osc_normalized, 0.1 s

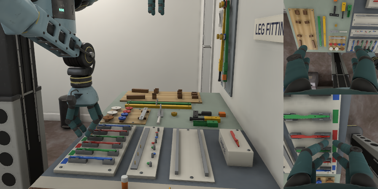R 251 -235 37, 2 2 -100, -100 1 -2, 8, tips 19 -12 131, 19 12 131, -19 12 131, -19 -11 131. L 433 126 395, 0 0 -100, 0 -100 0, 112, tips 19 66 131, 19 -66 131, -19 -66 131, -19 66 131. Base. Camera 515 -957 316, -13 97 -23, 99 13 -1

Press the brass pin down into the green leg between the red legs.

[0.000, 0.000, 0.000, 0.000, 0.000, 0.000, 0.86, 0.000, 0.000, 0.000, 0.000, 0.000, 0.000, 0.000, 0.000, 0.000, 0.000, 0.000, 0.000, 0.000, 0.000, 0.000, 0.000, 0.000, 0.000, -1.00, 0.000, 0.000, 0.000, 0.000, 0.000, 0.000, 0.000, 0.000, 0.000, 0.000, 0.000, 0.000, 0.000, 0.000, 0.000]
